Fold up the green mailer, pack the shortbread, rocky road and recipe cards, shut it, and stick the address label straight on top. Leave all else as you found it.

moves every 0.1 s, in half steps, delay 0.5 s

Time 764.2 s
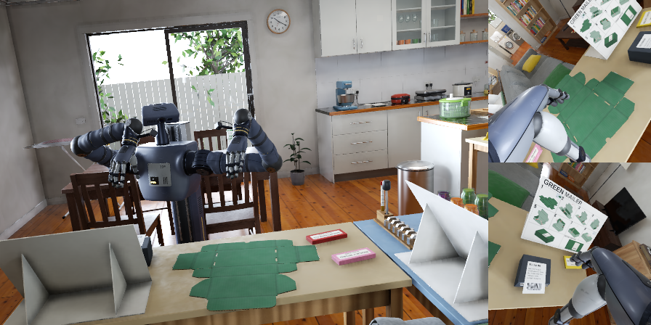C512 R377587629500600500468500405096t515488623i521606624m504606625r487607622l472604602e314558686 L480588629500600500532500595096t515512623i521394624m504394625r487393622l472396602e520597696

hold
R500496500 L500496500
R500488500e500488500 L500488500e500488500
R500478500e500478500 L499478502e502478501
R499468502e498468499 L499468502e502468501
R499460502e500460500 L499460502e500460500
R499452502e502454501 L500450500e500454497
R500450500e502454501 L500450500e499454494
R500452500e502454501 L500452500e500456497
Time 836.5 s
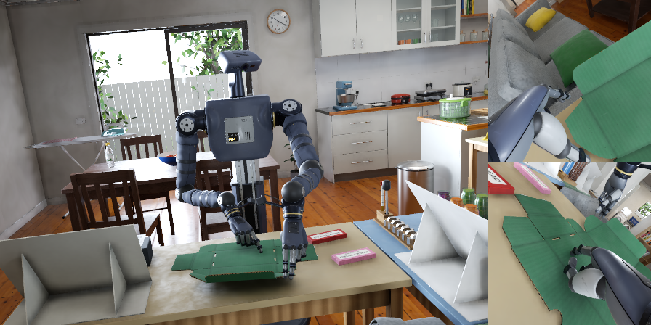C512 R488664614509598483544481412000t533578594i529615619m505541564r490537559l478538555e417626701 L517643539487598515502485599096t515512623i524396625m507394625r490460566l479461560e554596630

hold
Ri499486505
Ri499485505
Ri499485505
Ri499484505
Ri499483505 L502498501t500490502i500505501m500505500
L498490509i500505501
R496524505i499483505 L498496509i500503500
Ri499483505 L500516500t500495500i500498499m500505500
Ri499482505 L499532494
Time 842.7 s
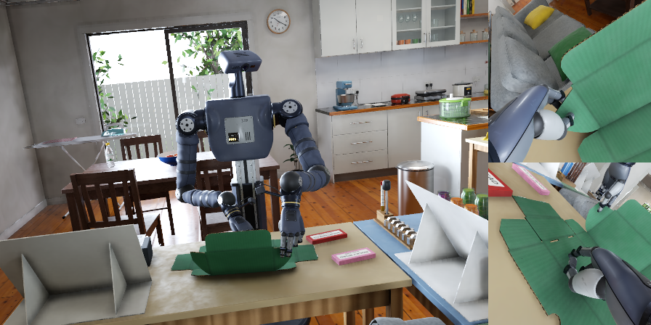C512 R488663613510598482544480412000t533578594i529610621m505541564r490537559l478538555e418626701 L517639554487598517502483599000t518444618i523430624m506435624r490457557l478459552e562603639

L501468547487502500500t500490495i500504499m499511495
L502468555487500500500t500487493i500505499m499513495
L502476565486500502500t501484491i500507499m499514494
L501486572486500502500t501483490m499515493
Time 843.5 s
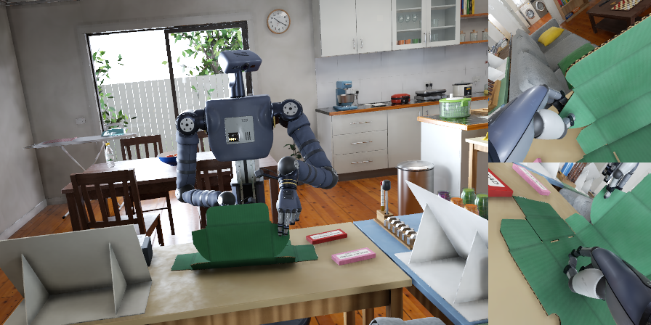C512 R488663613510598482544480412000t533578594i528610621m505541564r490537559l478538555e417626701 L518625570486599498502503600000t518446619i523430624m506435625r490457556l479458551e575610654

L500512541
Lt501478487
hold
Ri498480505
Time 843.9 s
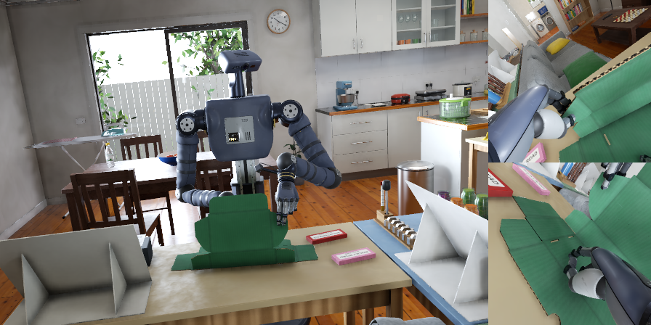C512 R488663613510598482544480412000t533578594i529610621m505541564r490537559l478538555e417626701 L518625587485598486502514599000t517447621i523431624m505435625r490457556l479458551e581614670

L499504494t500484491i499504499m499513495
L499498476508500499500t500495498i500501500m500504499
L498492458513500500500t500501500i500499500m500499500
L498488448516500500500t500502500i500498500m500497500
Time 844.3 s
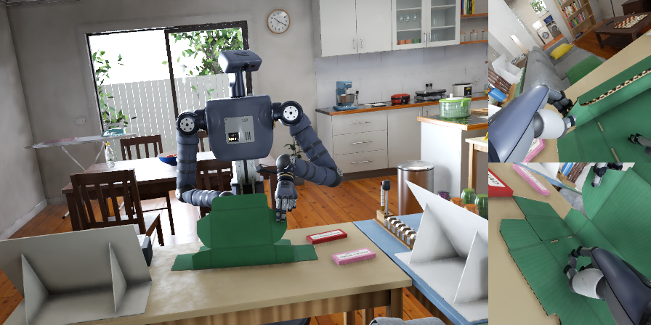C512 R488663613510598482544480412000t533578594i529610621m505541564r490537559l478538555e417626701 L518626594486597482502519598000t518448621i523431625m506435626r490457556l479458551e583615676

L498486448516500500500t500503500i500496500m500497500
L498488448516500500500t500506500i500495500m500496499
L501492447513500500500t499525503i500487501m500488499r500500503l500501501
L505498443512500502500t499530503i500479501m500479498r500501504l501502505
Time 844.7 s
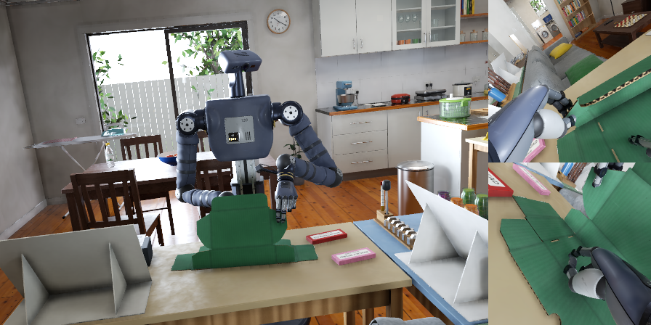C512 R488663613510598482544480412000t533578594i529610621m505541564r490537559l478538555e418626701 L518625591486598485502516599001t518449621i523431625m506434626r490457556l479458551e581614670

L508506442513500500500t498538502i501474500m500472498r500502507l500502504
L509508441511500499500t498532501i501479499m500474499r500501504l500502506
L517510444508504499500t499523500m500487500r499500503l500501504
L533512455504512498500t499512499i500496499m500499501r500500502l500501504
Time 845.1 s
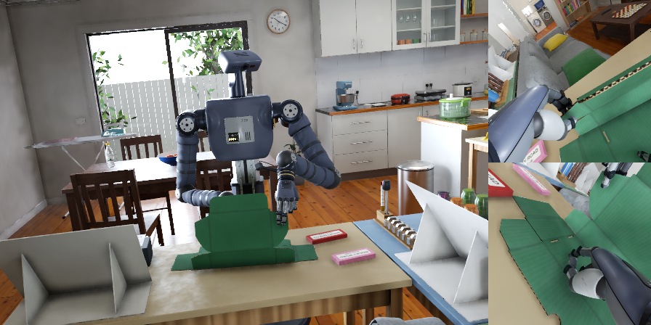C512 R488663613510598482544480412000t533578594i529610621m505541564r490537559l478538555e417626701 L518623582486599495502505600009t518452621i523427625m506430626r490457556l479458551e577612660

L553516466501520496500m500506501r500500502
L564516472501526496500t500502500
L560516476498528496500i500502501r500501501
L541518484495530496500i500504501r500501501
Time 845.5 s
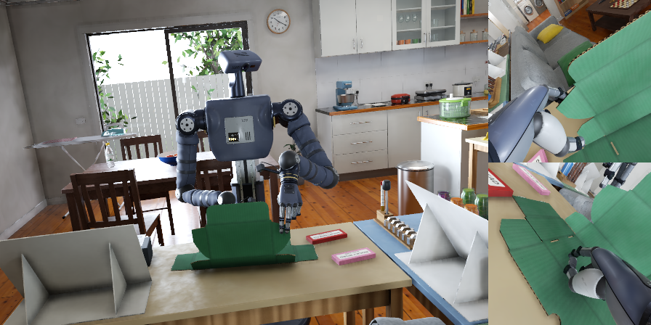C512 R488663613510598482544480412000t533578594i529610621m505541564r490537559l478538555e417626701 L519623570486599504503496600078t516492625i524398625m506400624r490459562l478460556e573608650

L525520492495534496500i500506501
L515520494497536497500i500504500
Ri498480504 L515520494497536497500i500502500r500500501
L513520493495534496500
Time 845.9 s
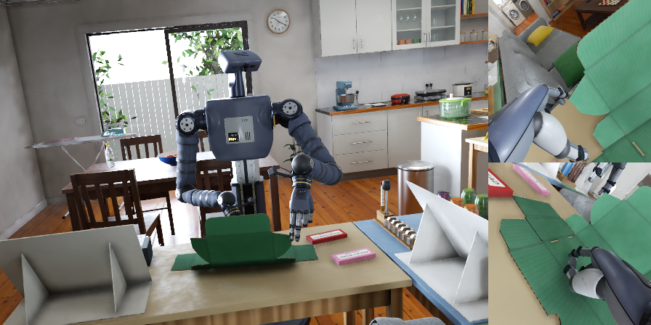C512 R488663613510598482544480412000t533578594i529610621m505541564r490537559l478538555e417626701 L529626562490599509517493598092t515504624i524395624m506400625r490459565l478461559e577604647

L513520493495534496500
L512520492497536497500
Ri498479505 L510520490497536497500
L510520490495536496500
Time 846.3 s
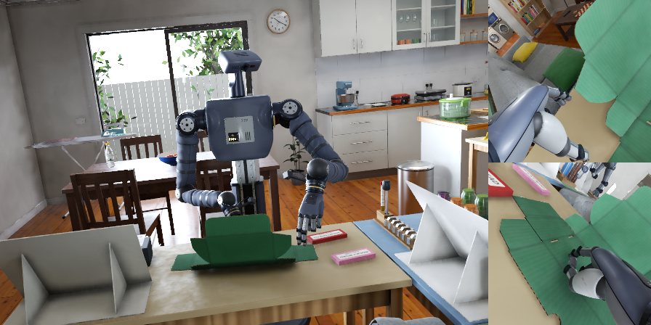C512 R488663613510598482544480412000t533578594i529610621m505541564r490537559l478538555e417626701 L537631560495600508544495590089t515505625i524401625m506401625r490460565l478461560e583600647

L506520489495536496500
L493522489497534497500
L477524487497534500500
L459526487497534500500
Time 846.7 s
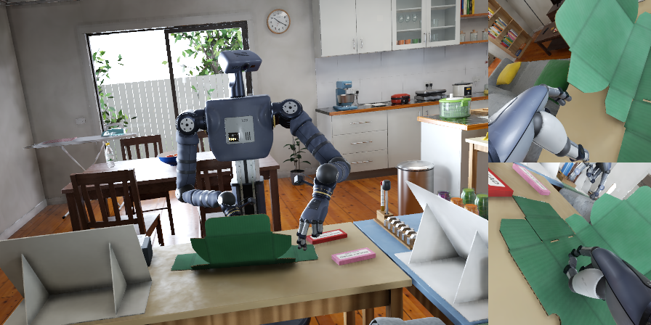C512 R488663613510598482544480412000t533578594i529610621m505541564r490537559l478538555e417626701 L540635559499600505567496575089t515505625i524401625m506401625r490460566l478461560e584598645

L443526488499532502500
L436528490497530503500
L437528496497528503500
Ri498479506 L453532514499522502500
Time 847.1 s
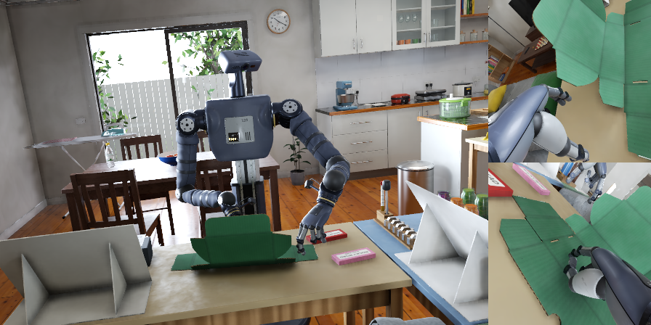C512 R488663613510598482544480412000t533578594i529610621m505541564r490537559l478538555e417626701 L540639557502600502584497554089t515505625i524401625m506401625r490460566l478461560e580596641

L469532532500518500500
L482526545501514498500
L490512548501512496500
Ri498480505 L493490551502510491500
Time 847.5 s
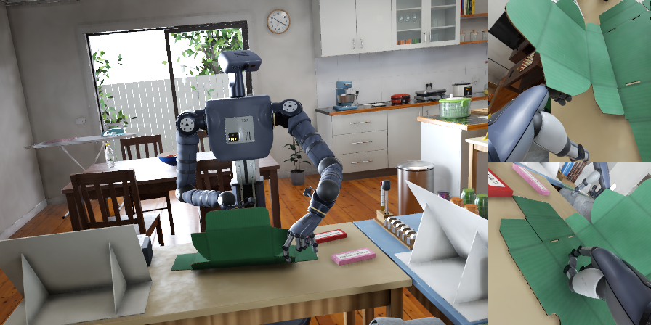C512 R488663613510598482544480412000t533578594i529610621m505541564r490537559l478538555e417626701 L529644555501600500594499535088t515505625i524401626m506401625r490460566l478461560e572596635

Ri498481505 L494470549503506487500
L494468552504502483500
Ri498481504 L494480559503500480500e530498517
Ri498482504 L492494561504500483500i501500500
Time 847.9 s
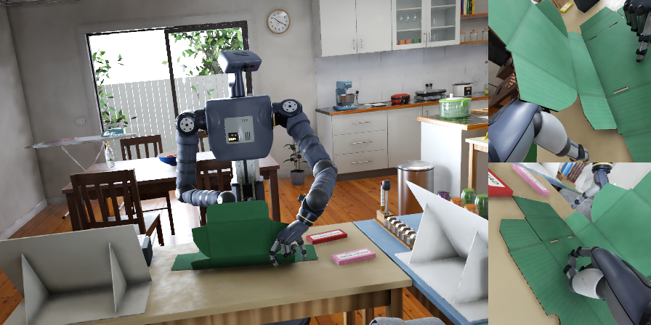C512 R488663613510598482544480412000t533578594i529609622m505541564r490537559l478538555e417626701 L521650562501600500598499519088t515505625i524401626m506401625r490460566l478461560e571600638

L495508557506502487500
Ri498481504 L496518543i503500500
L499522530i503500500
L500528526503502500500
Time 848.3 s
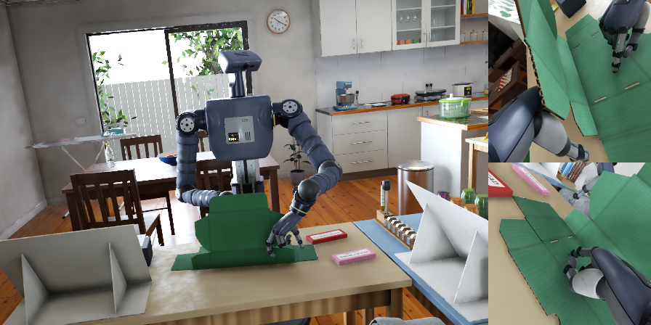C512 R488663613510598482544480412000t533578594i529609622m505541564r490537559l478538555e417626701 L520645574512599501598488516088t515505625i523402626m506401625r490460566l478461560e577600643

Ri498481505 L499530520
L500532516i506501500
L502538514i507500500
Li508500500
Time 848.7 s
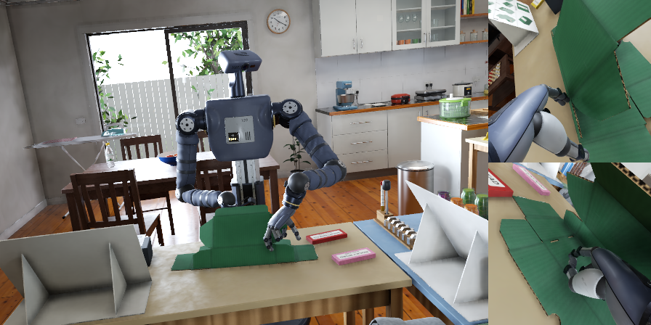C512 R488663613510598482544480412000t533578594i529610621m505541564r490537559l478538555e417626701 L520645584520598502597480516089t515505625i519401625m506401625r490460566l478461560e580601646

Li509499501
L501532511i510499501
hold
Ri499480505 Li511499500
